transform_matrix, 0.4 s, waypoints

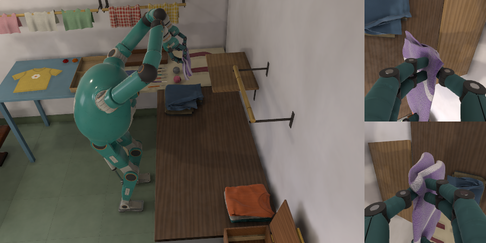R 468 -38 1286, 50 -2 -87, -87 -3 -50, 6, tips 0 -18 144, 12 6 147, -12 4 146. L 475 93 1288, 48 -3 -88, 88 2 48, 3, tips 0 18 146, 12 -2 147, -12 -2 146. Base. Camera 417 -1546 2170, 1 74 -67, 100 -6 -5
right matrix: 0.014 -0.865 0.501 0.468 -0.999 -0.031 -0.025 -0.038 0.037 -0.500 -0.865 1.286; gripper: 0.006; thumb: 0.000 -0.018 0.144; index: 0.012 0.006 0.147; middle: -0.012 0.004 0.146
left matrix: -0.005 0.876 0.482 0.475 0.999 0.020 -0.027 0.093 -0.033 0.482 -0.876 1.288; gripper: 0.003; thumb: 0.000 0.018 0.146; index: 0.012 -0.002 0.147; middle: -0.012 -0.002 0.146
base: 0.000 0.000 0.000

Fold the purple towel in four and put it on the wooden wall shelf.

right matrix: 0.021 -0.857 0.515 0.469 -0.999 -0.035 -0.018 -0.040 0.033 -0.514 -0.857 1.287; gripper: 0.000; thumb: 0.000 -0.002 0.138; index: 0.012 -0.007 0.141; middle: -0.012 -0.006 0.141
left matrix: -0.007 0.871 0.492 0.476 1.000 0.021 -0.023 0.093 -0.031 0.491 -0.871 1.289; gripper: 0.000; thumb: 0.000 -0.001 0.137; index: 0.012 0.011 0.139; middle: -0.012 0.010 0.140
base: -0.041 -0.062 -0.002
